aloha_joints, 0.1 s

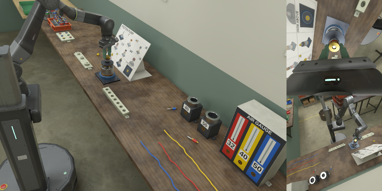R joints 70 45 64 0 71 75, 206 -582 172, 1 1 -100, -58 82 0, 35. Torso joints 493. Base. Camera -1232 -276 911, 75 -31 -58, -33 -94 8
[1.219, 0.791, 1.108, 0.007, 1.244, 1.307, 0.32, 0.493, 0.000, 0.000, 0.000]

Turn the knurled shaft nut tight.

[1.221, 0.791, 1.110, -0.001, 1.239, 1.782, 0.20, 0.493, 0.000, 0.000, 0.000]
